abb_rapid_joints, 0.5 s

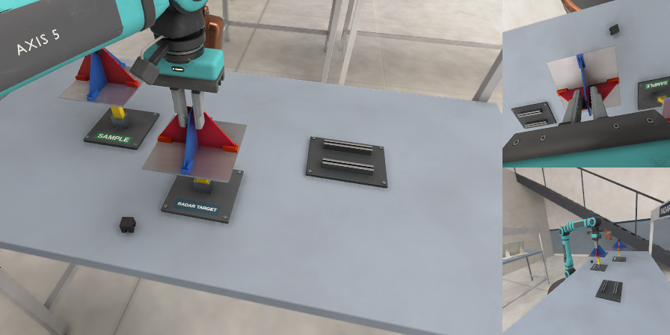R joints 47 -5 94 0 92 -23, 427 -395 206, -1 1 -100, 40 92 0, 17. Base. Camera -31 -393 557, 67 -16 -72, -22 -98 1
MoveAbsJ [47.1,-5.1,94.0,-0.2,91.8,-23.4], vmax, fine, tool0;
g_MoveTo 17.2;
Set_base [0.0,0.0,0.0];

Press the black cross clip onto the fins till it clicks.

MoveAbsJ [47.2,-4.9,90.7,0.0,94.8,-23.7], vmax, fine, tool0;
Set_base [-0.1,-0.1,0.0];
